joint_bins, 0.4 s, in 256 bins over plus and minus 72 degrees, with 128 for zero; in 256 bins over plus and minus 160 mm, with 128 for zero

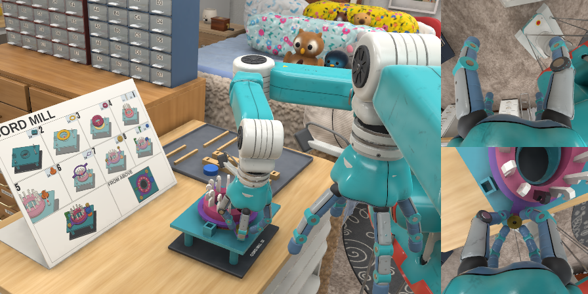R joints 82 48 -73 121 -96 98 102, 379 -166 834, 4 -18 -98, -97 22 -8, 27, tips 0 -20 123, 20 0 124, 0 21 123, -21 0 123. L joints 107 62 -58 126 -57 98 2, 304 160 1045, 0 0 -100, 0 -100 0, 126, tips 0 73 123, 73 0 123, 0 -73 123, -73 0 123. Torso joints 338. Base. Camera 520 581 1380, -10 -89 -44, -99 9 5

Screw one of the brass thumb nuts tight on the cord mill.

128 128 128 128 128 128 128 16 128 130 128 126 128 127 128 124 128 132 128 128 128 128 128 128 128 128 128 255 128 128 128 128 128 128 128 128 128 128 128 128 128 128 128 128
